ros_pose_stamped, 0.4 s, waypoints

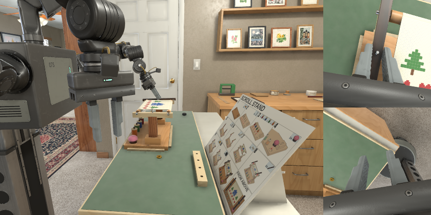R 400 -400 264, 0 0 -100, -81 -59 0, 31. L 530 292 203, 52 -7 -85, -13 -99 0, 17. Base. Camera 490 -741 399, 5 97 -24, 100 -6 -1
right_pose: {position: {x: 0.3995, y: -0.3996, z: 0.2645}, orientation: {x: 0.892, y: -0.452, z: 0.002, w: 0.001}}
right_gripper: {position: 0.0311}
left_pose: {position: {x: 0.5298, y: 0.2921, z: 0.2034}, orientation: {x: 0.960, y: -0.065, z: 0.272, w: 0.019}}
left_gripper: {position: 0.0172}
base: {forward: 0.0000, left: 0.0000, turn_left: 0.000}

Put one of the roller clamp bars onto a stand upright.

right_pose: {position: {x: 0.3996, y: -0.3996, z: 0.2644}, orientation: {x: 0.892, y: -0.452, z: 0.002, w: 0.001}}
left_pose: {position: {x: 0.5290, y: 0.2922, z: 0.2014}, orientation: {x: 0.963, y: -0.061, z: 0.260, w: 0.016}}
left_gripper: {position: 0.0001}
